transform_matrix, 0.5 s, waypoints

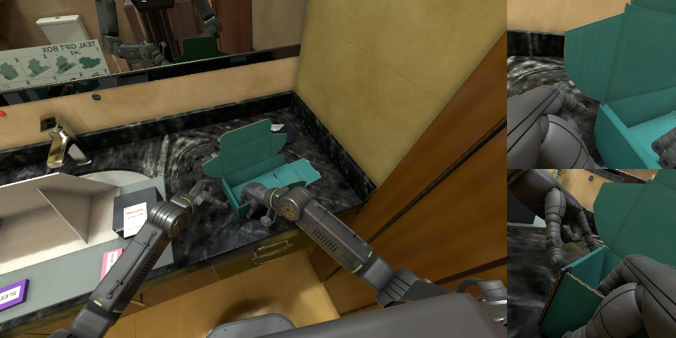R 479 -43 25, 11 42 -90, 84 44 31, 29, tips 22 -3 105, 14 41 105, 5 36 63, -9 34 56, -19 32 50. L 512 27 54, 14 -74 -66, -98 -18 0, 59, tips 15 9 104, 13 -87 104, 5 -37 62, -8 -34 56, -18 -33 50. Base. Head -10 51. Camera 128 -14 638, 62 -11 -78, -17 -98 0
right matrix: -0.525 0.844 0.111 0.479 0.796 0.440 0.415 -0.043 0.302 0.307 -0.903 0.025; gripper: 0.029; thumb: 0.022 -0.003 0.105; index: 0.014 0.041 0.105; middle: 0.005 0.036 0.063; ring: -0.009 0.034 0.056; little: -0.019 0.032 0.050
left matrix: 0.117 -0.984 0.137 0.512 -0.651 -0.180 -0.738 0.027 0.750 -0.003 -0.661 0.054; gripper: 0.059; thumb: 0.015 0.009 0.104; index: 0.013 -0.087 0.104; middle: 0.005 -0.037 0.062; ring: -0.008 -0.034 0.056; little: -0.018 -0.033 0.050
base: 0.000 0.000 0.000
head: -0.175 0.891

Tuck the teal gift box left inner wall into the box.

right matrix: -0.524 0.844 0.111 0.480 0.796 0.440 0.415 -0.043 0.302 0.306 -0.903 0.025; gripper: 0.033; thumb: 0.033 -0.007 0.103; index: 0.015 0.040 0.105; little: -0.018 0.032 0.050
left matrix: 0.014 -0.958 0.286 0.465 -0.821 -0.175 -0.544 0.038 0.571 -0.227 -0.789 0.086; gripper: 0.060; thumb: 0.013 0.010 0.104; index: 0.013 -0.088 0.104; ring: -0.008 -0.033 0.056
